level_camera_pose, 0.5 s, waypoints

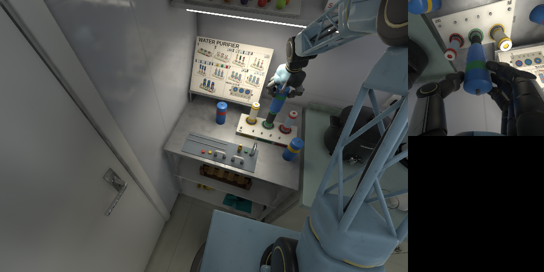R 373 588 688, 17 94 31, -84 -3 54, 51, tips 0 -35 176, 30 29 176, 0 39 179, -30 28 177. Base. Camera 1674, 0 81 59, 100 0 0
R593647422517594531416497554051t500500500i500500500m500500500r500500500 B500500500

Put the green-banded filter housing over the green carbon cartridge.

R593661422517594531416497554036t500513497i500497499m500483496r500499500
